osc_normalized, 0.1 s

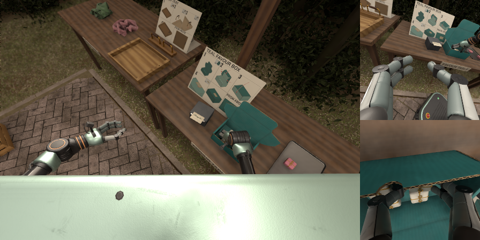R 409 -281 31, 34 -11 -94, 72 67 18, 45, tips 0 -32 145, 12 31 146, -12 31 146. L 407 288 206, 57 -73 -36, -71 -67 24, 30, tips 0 24 146, 12 -23 147, -12 -23 147. Base. Camera 116 1 825, 47 0 -88, -1 -100 0

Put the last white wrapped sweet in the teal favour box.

[0.000, 0.000, 0.000, 0.000, 0.000, 0.000, 0.51, 0.000, 0.000, 0.000, 0.000, 0.000, 0.000, 0.000, 0.000, 0.000, -0.002, 0.002, 0.000, 0.000, 0.000, 0.000, 0.52, 0.000, 0.000, 0.000, 0.000, 0.000, 0.000, 0.000, 0.000, 0.000, 0.000, 0.000, 0.000]
